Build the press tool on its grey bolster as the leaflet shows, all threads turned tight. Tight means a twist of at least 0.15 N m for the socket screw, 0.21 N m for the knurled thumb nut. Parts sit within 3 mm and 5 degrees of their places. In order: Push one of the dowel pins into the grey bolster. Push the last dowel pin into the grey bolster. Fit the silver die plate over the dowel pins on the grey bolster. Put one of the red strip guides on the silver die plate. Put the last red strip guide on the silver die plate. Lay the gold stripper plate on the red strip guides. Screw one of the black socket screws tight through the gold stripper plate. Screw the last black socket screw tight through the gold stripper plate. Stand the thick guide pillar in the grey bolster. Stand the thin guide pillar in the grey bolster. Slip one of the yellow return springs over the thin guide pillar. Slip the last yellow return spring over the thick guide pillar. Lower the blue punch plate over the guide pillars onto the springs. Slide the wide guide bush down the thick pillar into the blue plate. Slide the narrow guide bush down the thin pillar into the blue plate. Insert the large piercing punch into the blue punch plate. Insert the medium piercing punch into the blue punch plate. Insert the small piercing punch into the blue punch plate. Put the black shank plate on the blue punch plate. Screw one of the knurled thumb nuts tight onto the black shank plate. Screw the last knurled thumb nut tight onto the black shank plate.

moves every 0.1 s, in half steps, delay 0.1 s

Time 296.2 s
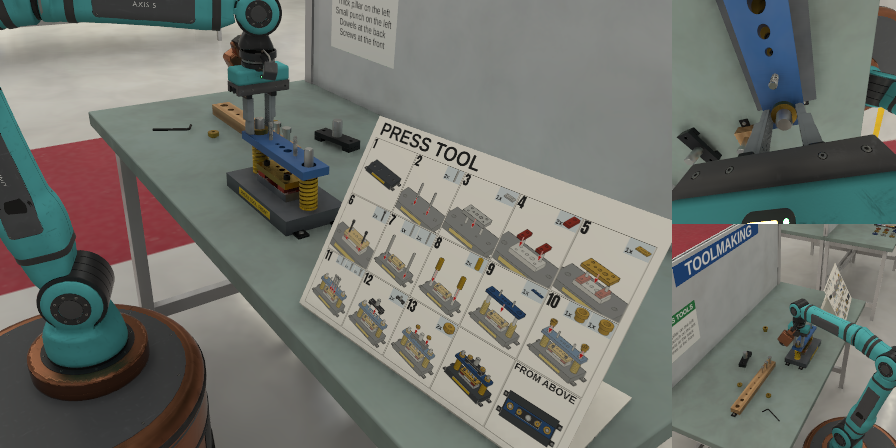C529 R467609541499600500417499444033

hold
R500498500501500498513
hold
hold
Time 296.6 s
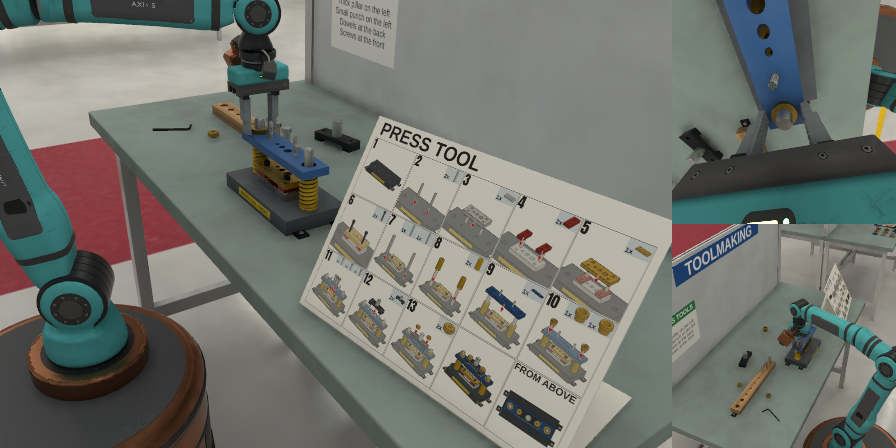C529 R467609542500600500417500444046

hold
hold
hold
R498486499
R498470499
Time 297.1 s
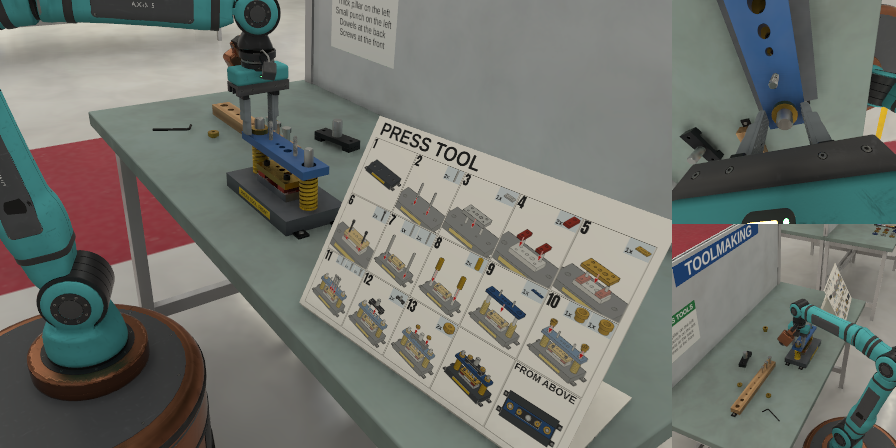C529 R467609542500600500417500444046

R498454499
R498446499
R506444499
R517448499
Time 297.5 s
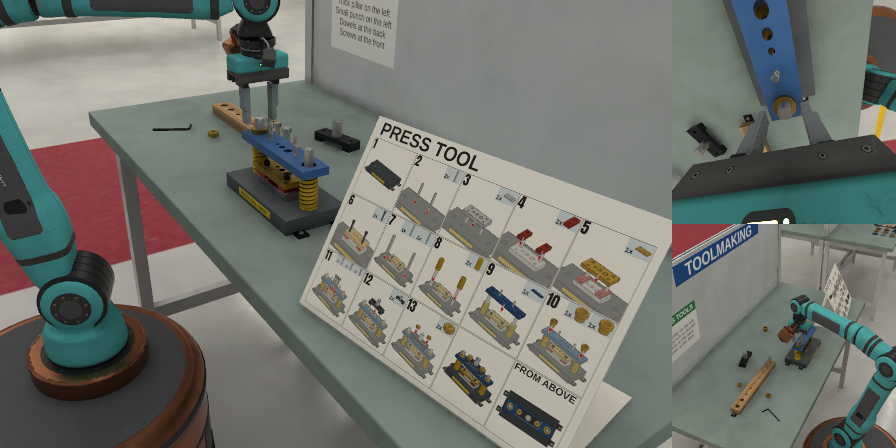C529 R467602542500600501417500444046

R542460499
R568474499500500500512
R601492500
R630508500
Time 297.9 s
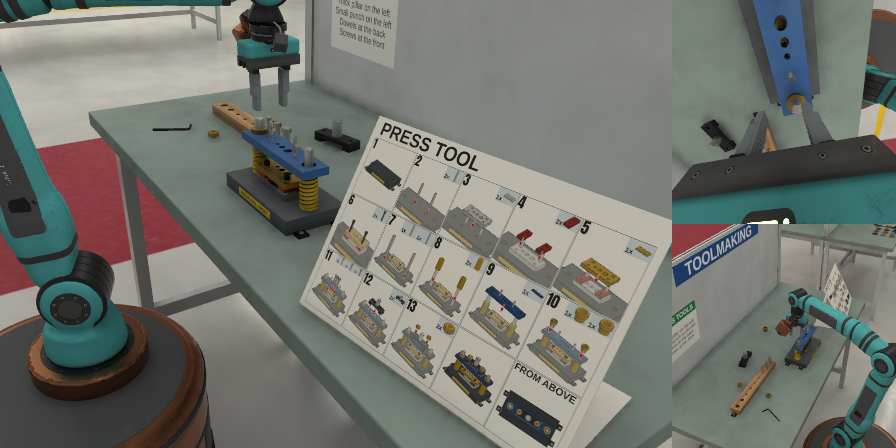C529 R474596542500600501417500444057

R653524501
R665536502
R670548500
R672556501
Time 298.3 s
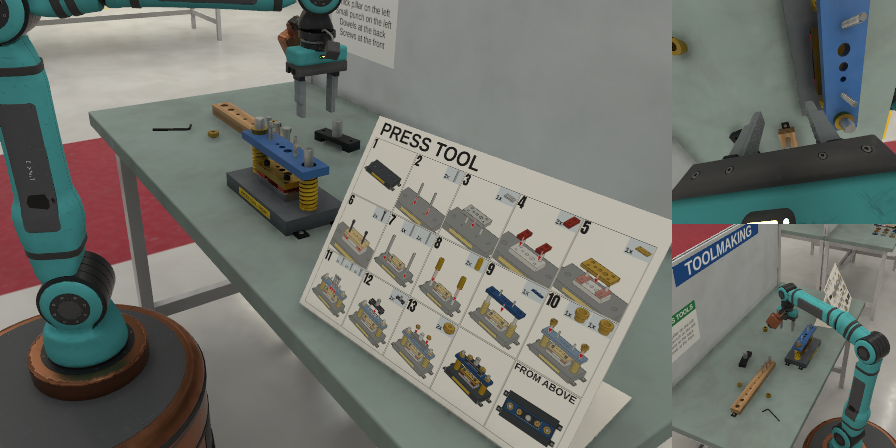C529 R499600542500600501417500444058

R672562501
R672564501
R669566502
R664566503
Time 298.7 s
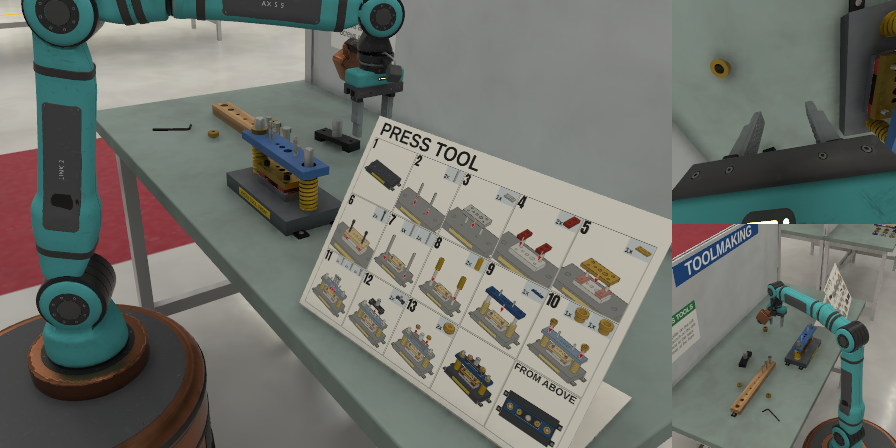C529 R527610542499600501417500444058

R645566502
R620564503
R588560501
R558554500
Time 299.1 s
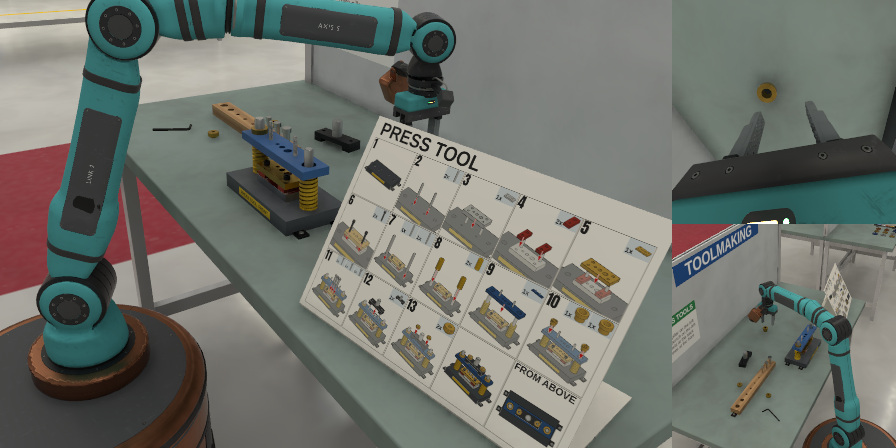C529 R550621543499600501417500444058

R532544499
R513534499
R503522499
hold
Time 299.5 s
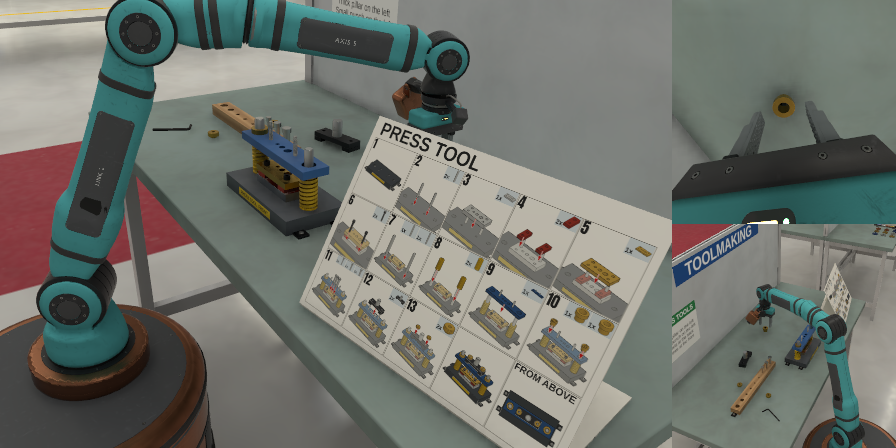C529 R555628543500600500417500444058

hold
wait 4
R496494499
R494494501
hold
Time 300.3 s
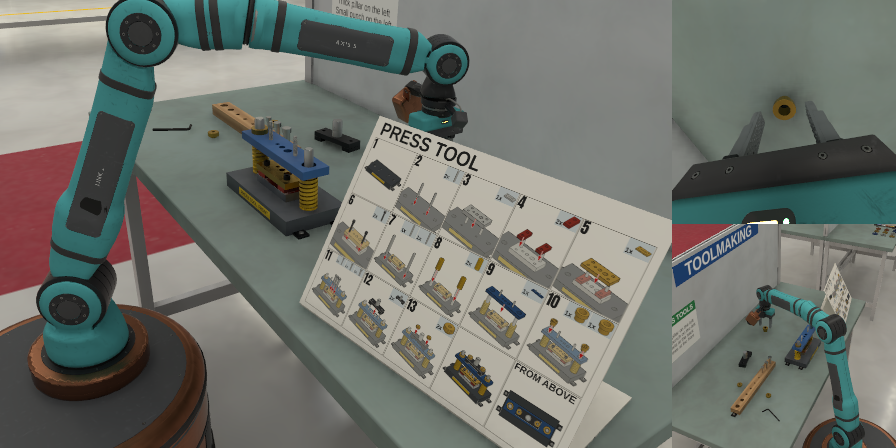C529 R556629543500600501417500444058

hold
hold
R498500499
R498506499
R498516499
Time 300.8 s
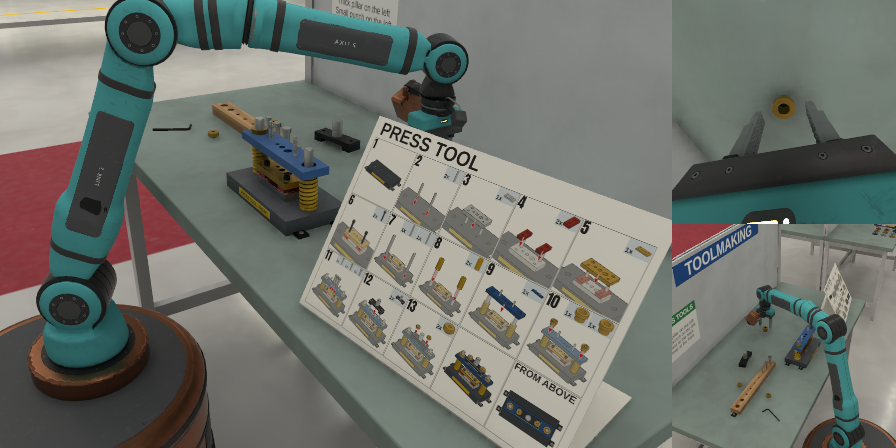C529 R555629543500600501417500444058

R497522501
R497522501
R497516501
hold
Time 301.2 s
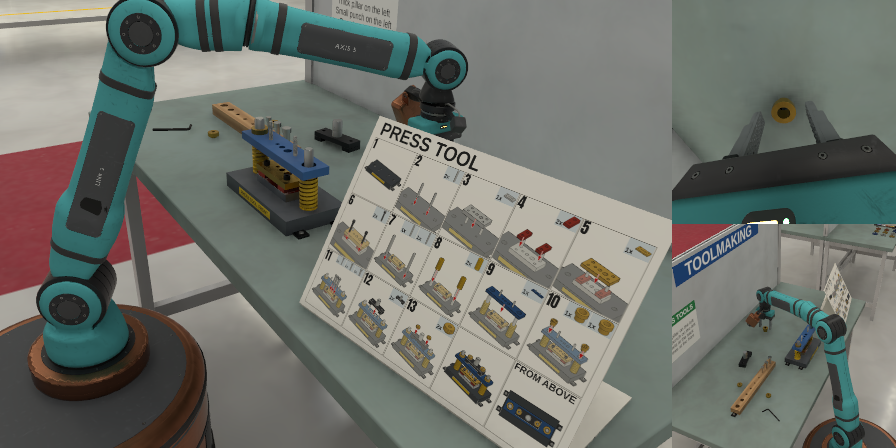C529 R555633543500600500417500444058

hold
hold
hold
R498498499498500499465
hold
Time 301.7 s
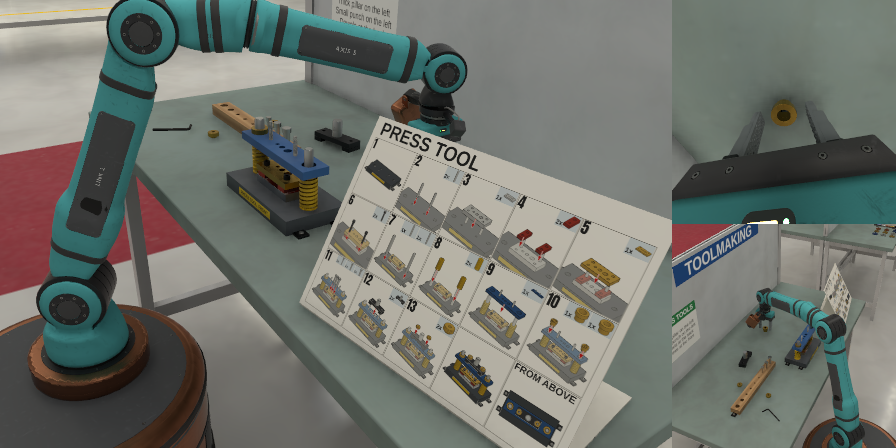C529 R555634543500600501417500444058

hold
R497496501500500500500
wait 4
R497486498
R497472498
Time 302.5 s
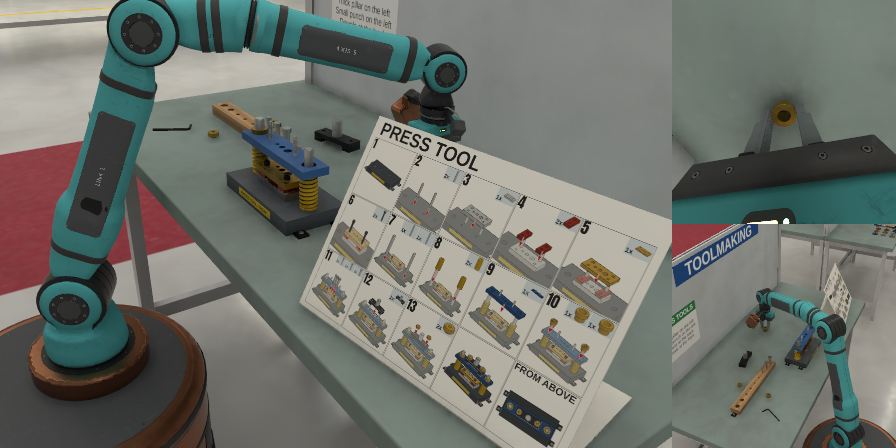C529 R555634543500600500417500444032

R492456494
R484442492
R464432478
R441424463
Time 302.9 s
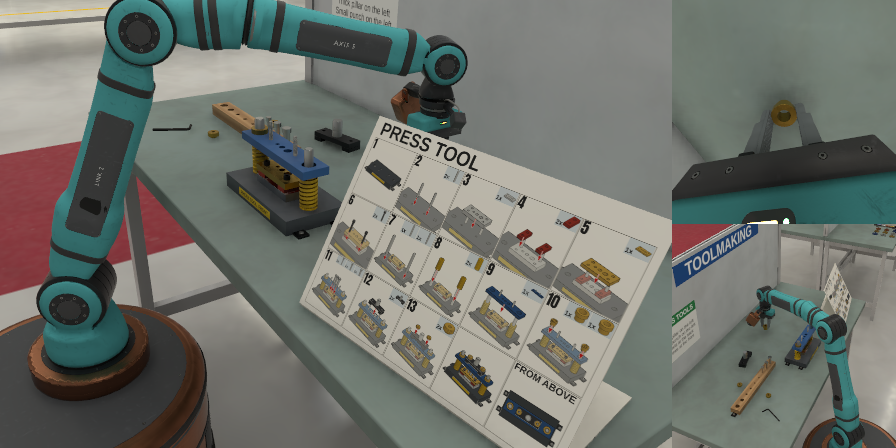C529 R555629543500600500417500444032

R414418442
R389414428
R371414416
R358414410
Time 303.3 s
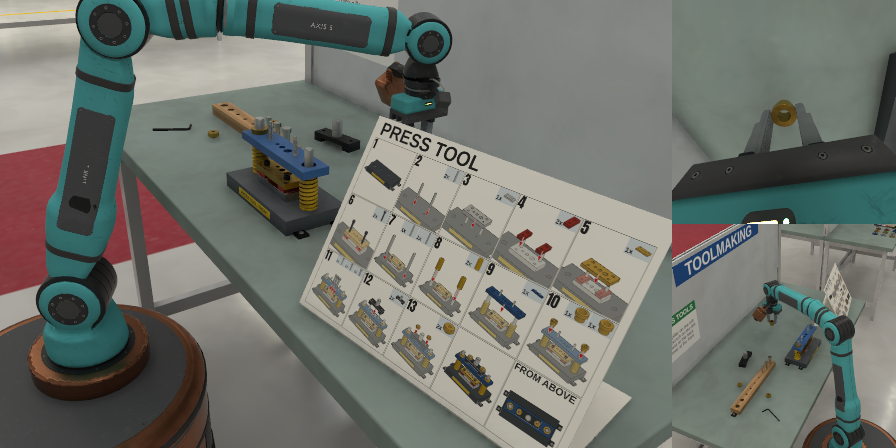C529 R543617535501600500417501444032

R355416404
R353420403
R353426403
R357432408
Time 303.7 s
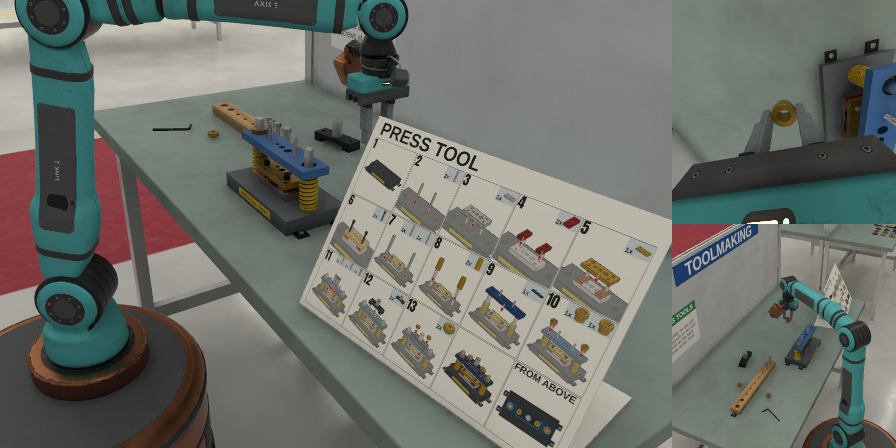C529 R521604520501600500417501444032

R370444417
R390460431
R418476447
R444492462
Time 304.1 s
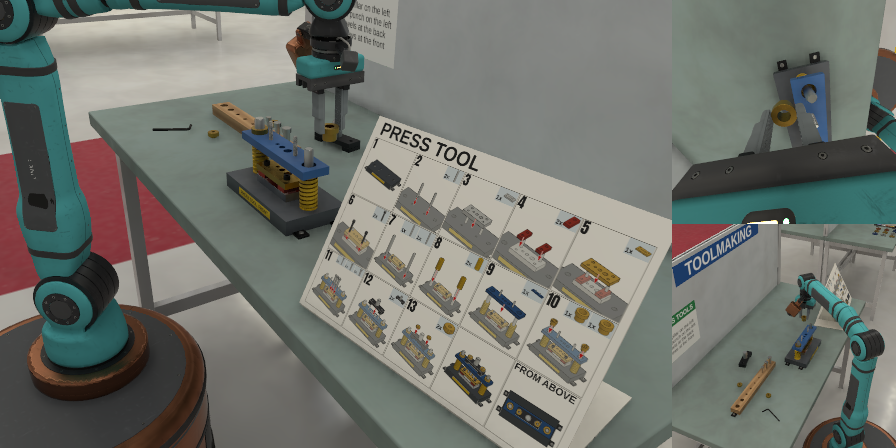C529 R500595507501600500417501444032

R467504478
R483510489
R492510497
hold
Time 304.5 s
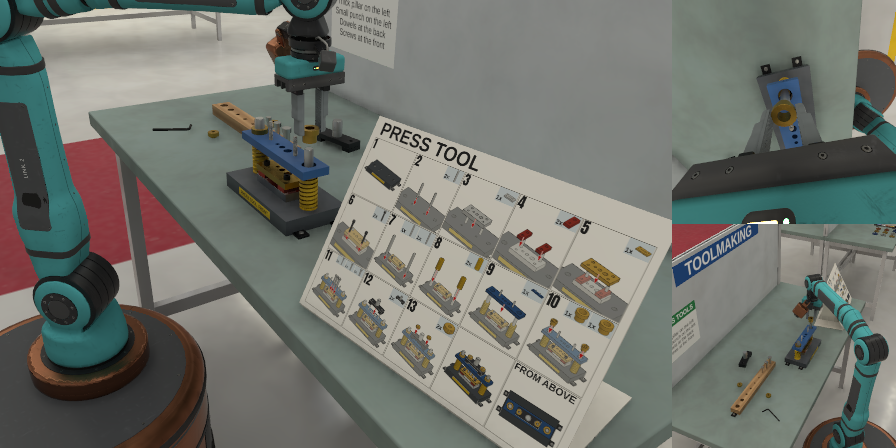C529 R493595502500600500417500444032

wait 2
R497498498
hold
R497500498
R498504499
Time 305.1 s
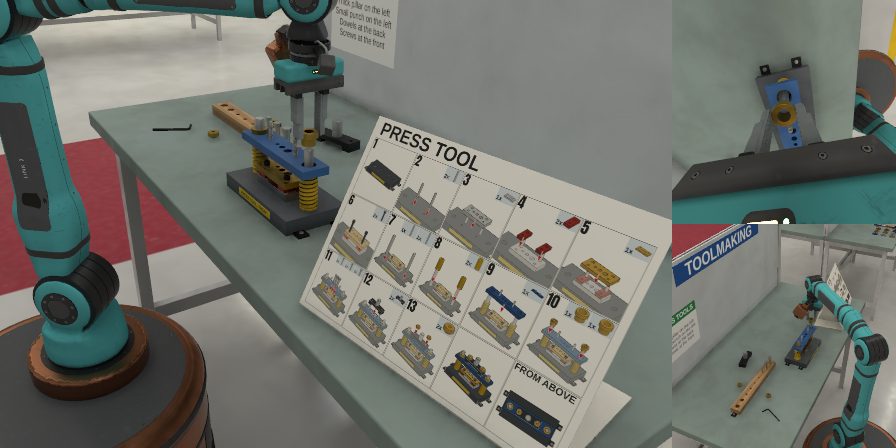C529 R493596502500600500417500444032

R498508499
R498510499
R498510499
R496512499
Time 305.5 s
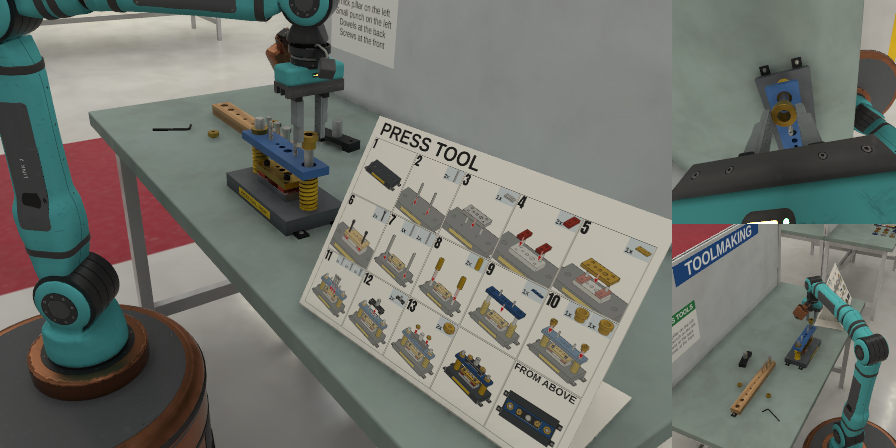C529 R493597502500600500417500444032

R496512499
R497512498
R498512499
R498512499
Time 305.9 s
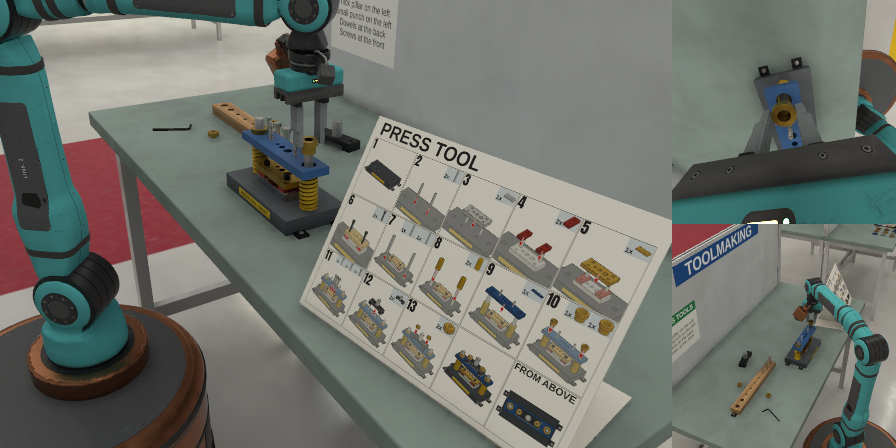C529 R493600502500600500417500444032

R498512499
R497512498
R497514498
R497514498
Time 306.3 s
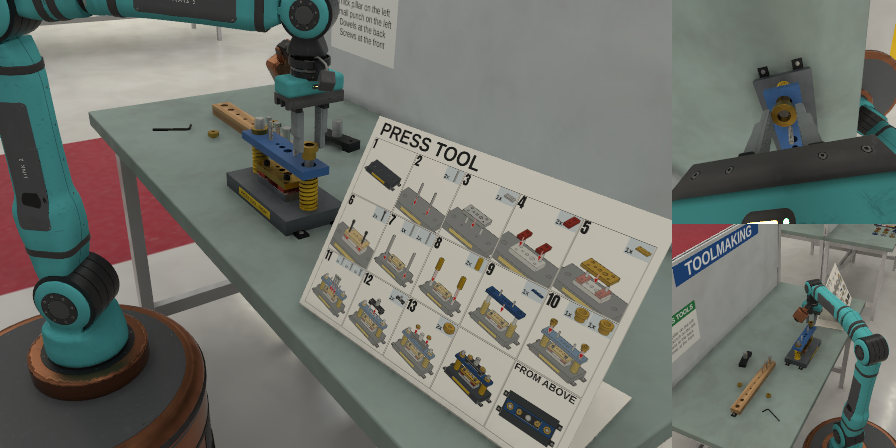C529 R493602502500600500417500444032

R497512498
R497512501
R497512501
R497512501
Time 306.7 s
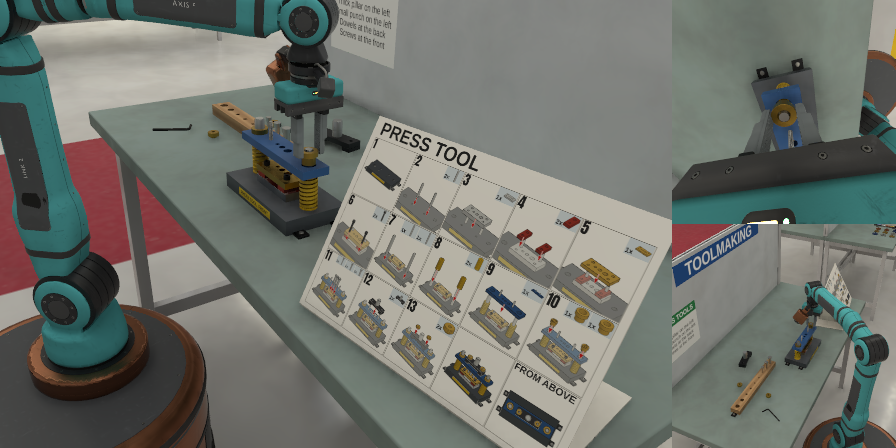C529 R493605502500600500417500444032

R498512499
R498516499
R497498501
R497496501
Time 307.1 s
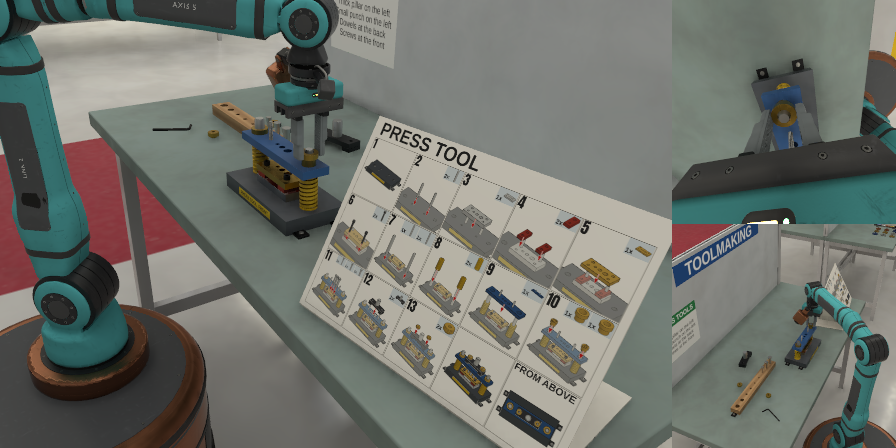C529 R493605502500600500417500444033

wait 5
R496498499
R496502499
hold
R497504501
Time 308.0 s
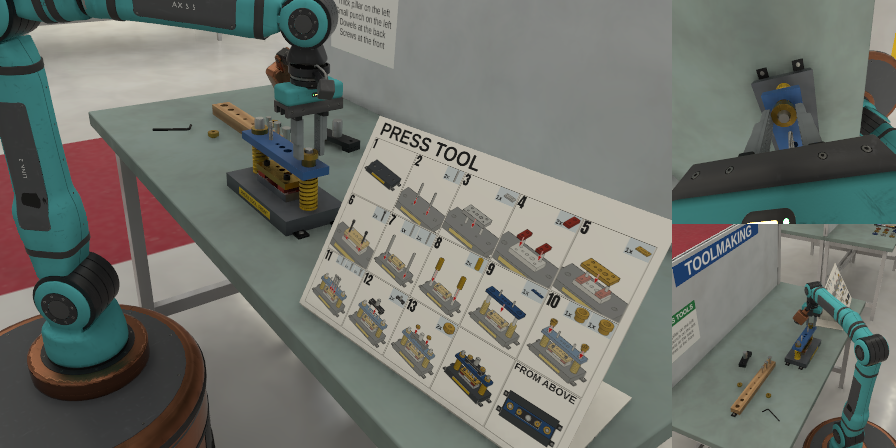C529 R493605502501600500417500444032

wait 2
R497502501
R498502499
hold
R497502498
R496502499
hold
R493502500
R493502503
R496502502
R498502503
hold
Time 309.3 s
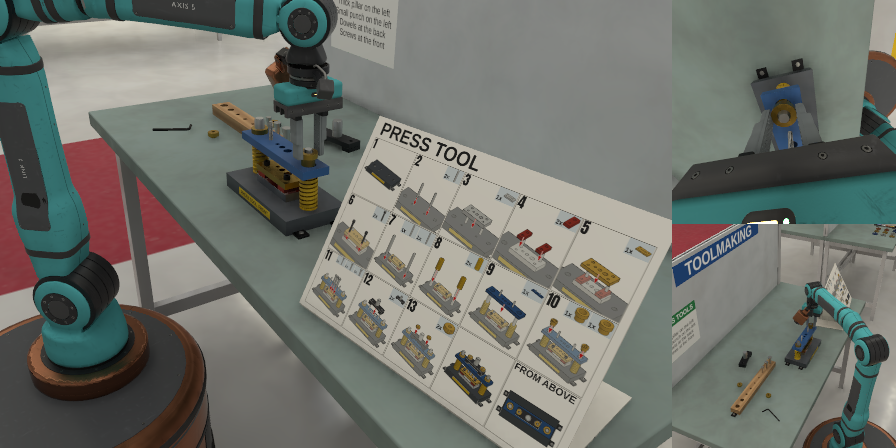C529 R493605502501600500417500444032

R502502501
hold
R503502499
R501502496
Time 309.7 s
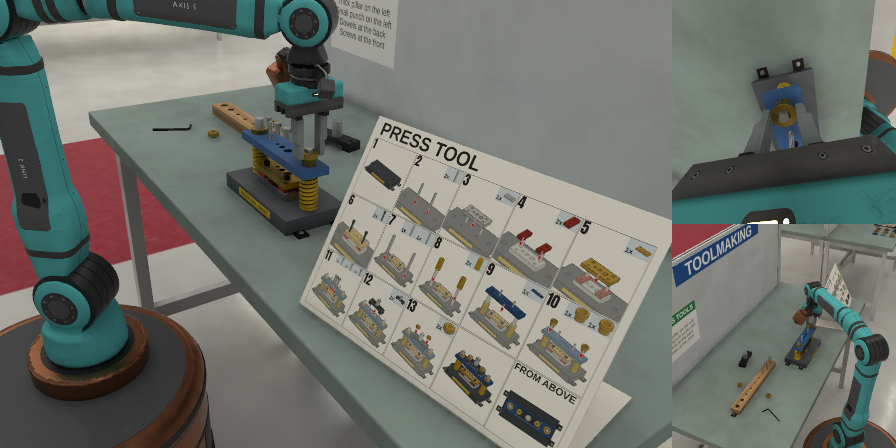C529 R493605502500600500417500444032

hold
R499502494
R497500493
hold
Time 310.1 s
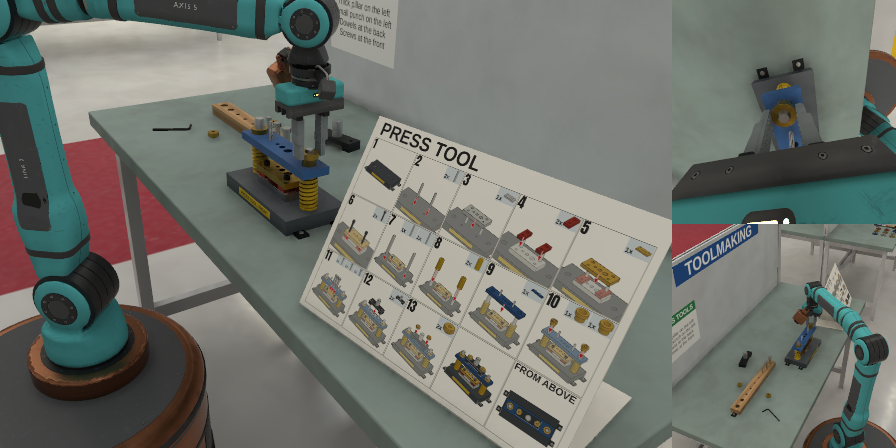C529 R494605502500600500417500444032

R495502497
R493502496
R495500497
R497500498
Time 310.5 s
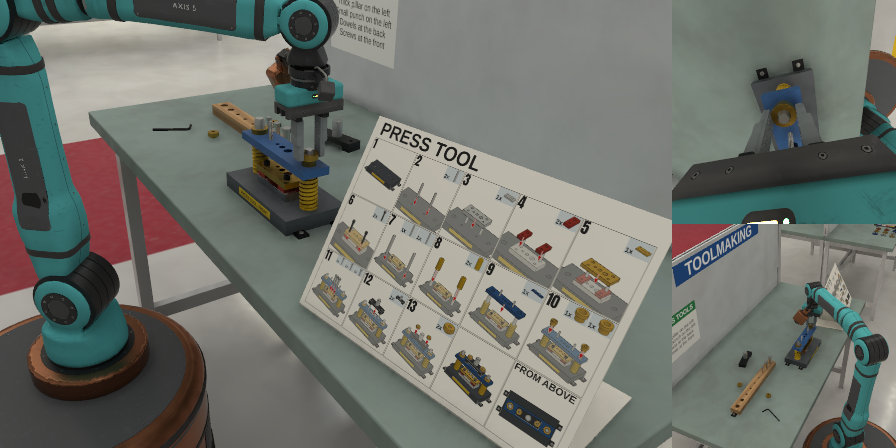C529 R493606501501600500417501444032

R497502501
hold
R497502501
R497502498
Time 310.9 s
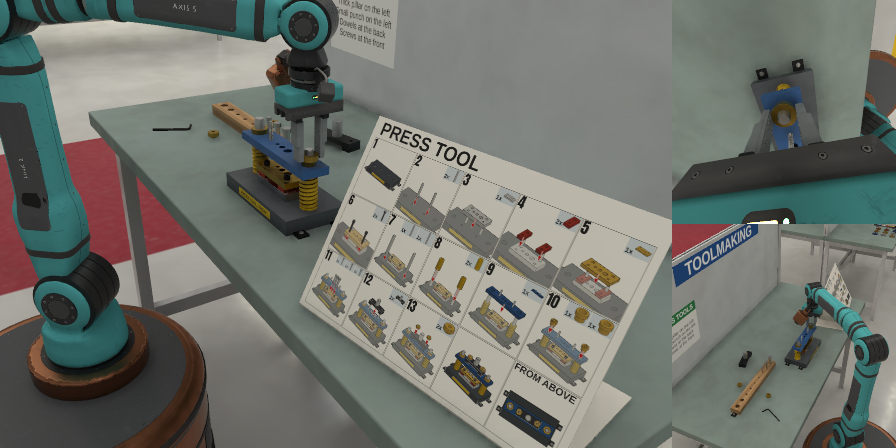C529 R493606501500600500417500444032

R496502499
R497502501502500501500
R497502501
R497502501
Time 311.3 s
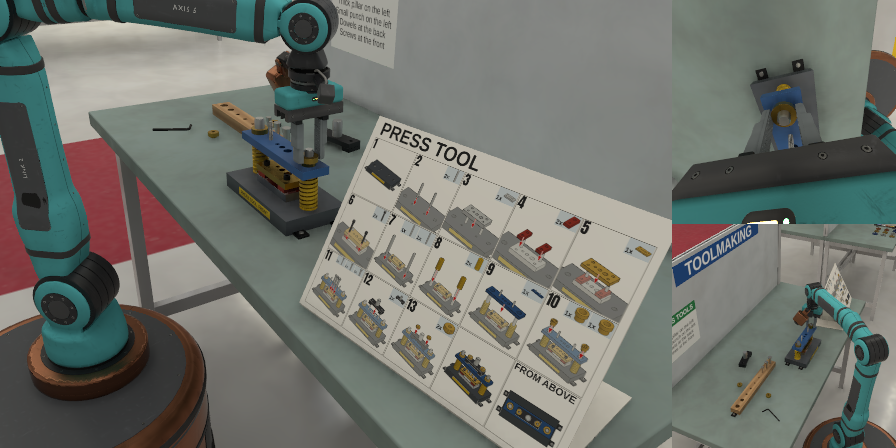C529 R493607501500600500417500444032

R497502501503500499500
R497502501
R497502501503500499500
R497504501
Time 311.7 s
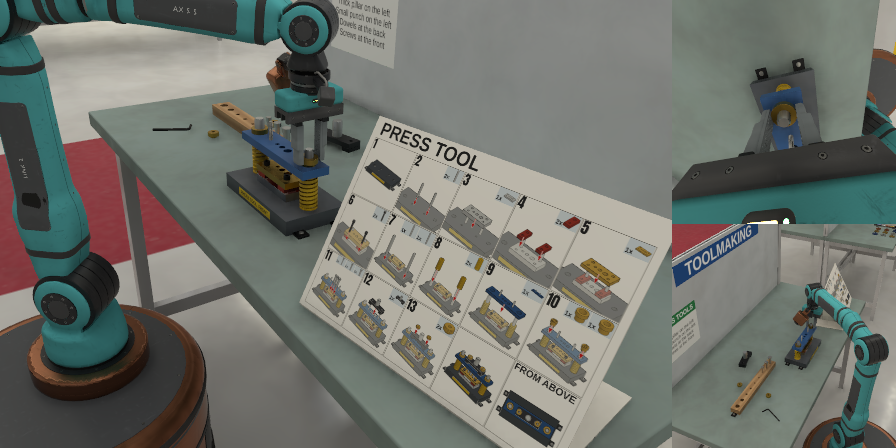C529 R493608502500600501417501444032

hold
R496502499
hold
R496502499502500501500
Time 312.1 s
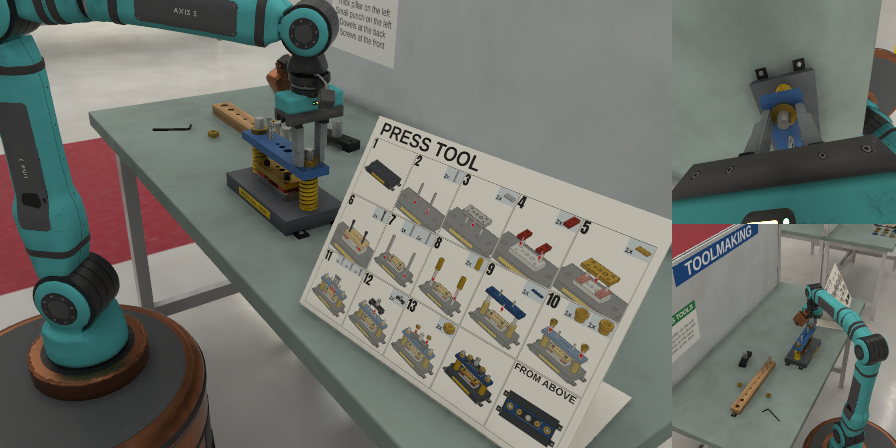C529 R493608502500600502417501444032

hold
R498502499
R498502499
hold
R498504499
hold
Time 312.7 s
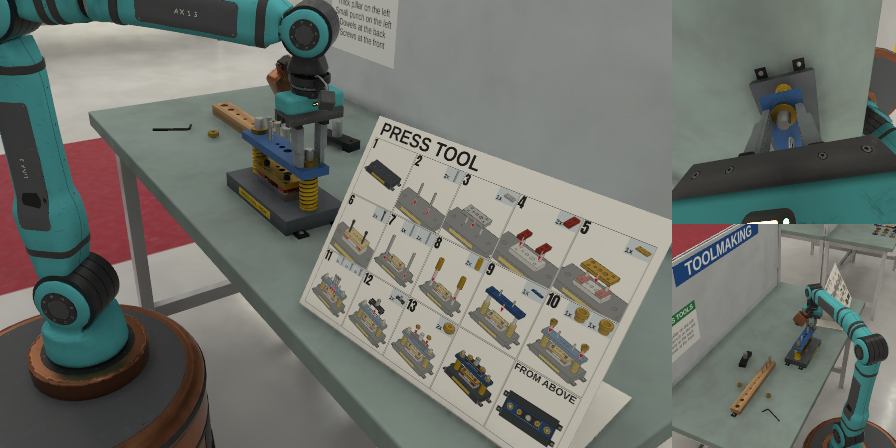C529 R493609502500600502417501444032

hold
R497502501
hold
R498498499
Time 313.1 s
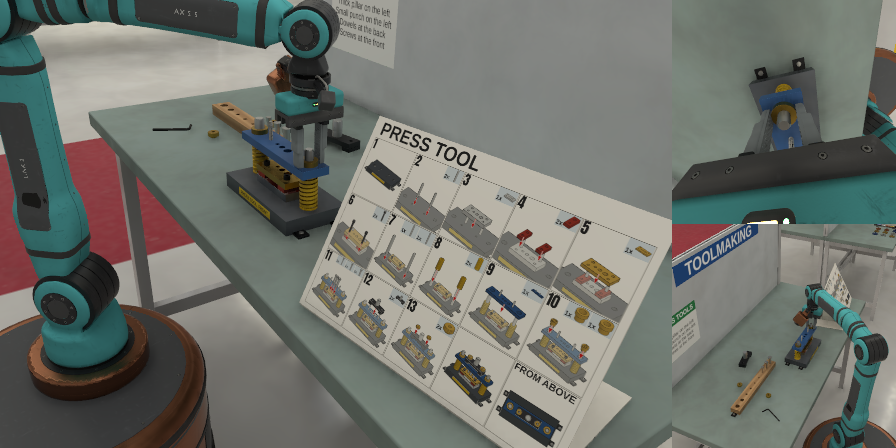C529 R493609502500600502417501444032

hold
hold
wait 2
R497498501497500498500
R497498501495500497500
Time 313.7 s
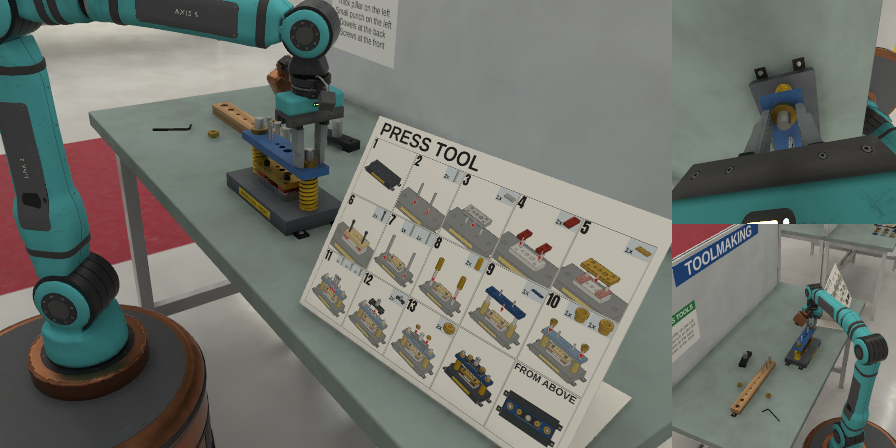C529 R493609502499600502417501444032

hold
hold
hold
R497498501498500499514
